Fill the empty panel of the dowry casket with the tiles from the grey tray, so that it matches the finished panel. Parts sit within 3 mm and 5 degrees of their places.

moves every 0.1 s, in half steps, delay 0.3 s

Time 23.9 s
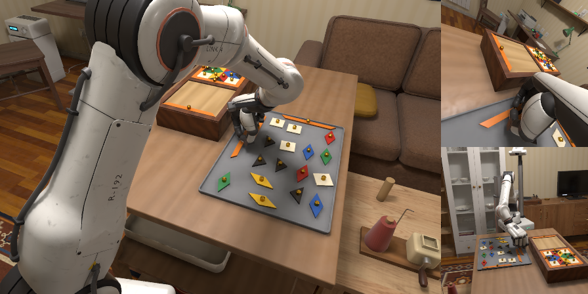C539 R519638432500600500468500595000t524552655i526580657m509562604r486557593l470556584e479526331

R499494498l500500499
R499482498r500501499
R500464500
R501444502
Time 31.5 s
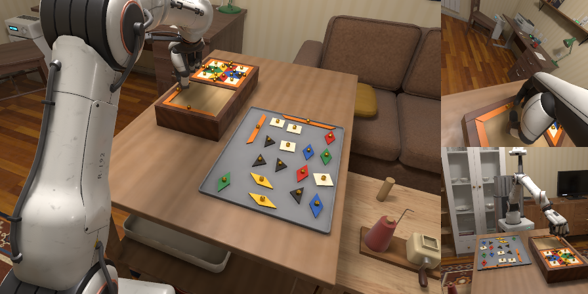C539 R471614473501600500473501596005t524547655i525586657m509561605r486557594l470555584e461529344

R596498459497496500500
R593502458498496501500
R596508459500496500500
R593514458499496498500
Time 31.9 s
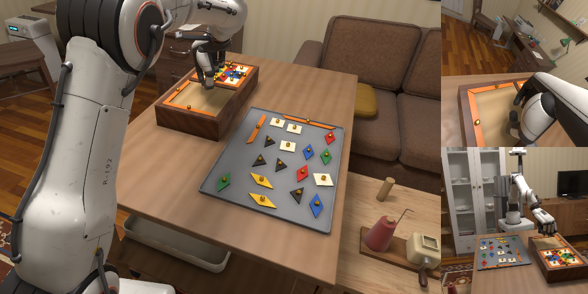C539 R491610465500600500470500596005t524547655i525586657m509561605r486557594l470555584e468528341

R592522460499496498500
R588532462500496500500
R581548466498496501500
R570562468
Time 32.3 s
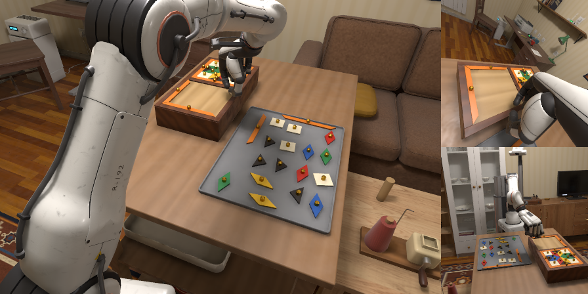C539 R512611457500600500467500594005t524547655i525586657m509561605r486557594l470555584e476530339

R546570477499496498500
R525566487
R509554495
R500538497502498499500
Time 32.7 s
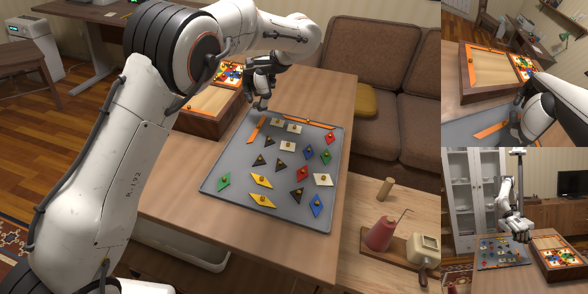C539 R529621450499600500465500594005t524547655i525586657m509561605r486557594l470555584e486535341

R497522497
R499512498
hold
hold
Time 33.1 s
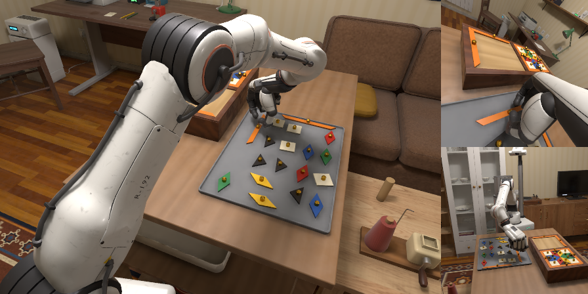C539 R533633448500600500462500593005t524547655i525586657m509561605r486557594l470555584e489539343

hold
hold
hold
hold
hold
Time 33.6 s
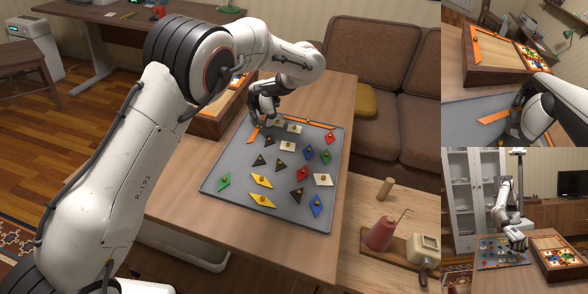C539 R533634448500600500462500593005t524547655i525586657m509561605r486557594l470555584e489539343

R496500498
hold
R499500498
hold
R499504498
R499510498
R499514498
R499516498
